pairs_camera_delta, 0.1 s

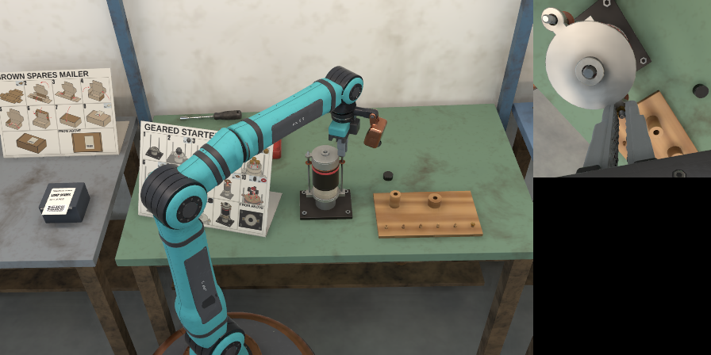R 218 -79 1768, 8 73 68, 39 -65 65, 9. Base. Camera 1391, -7 -73 -68

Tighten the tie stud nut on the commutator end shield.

position x=-1 y=+0 z=-1 rotation rx=+2.5 ry=+24.8 rz=+23.9 grip=-9 | base forward=+0 left=+0 turn_left=+0.0
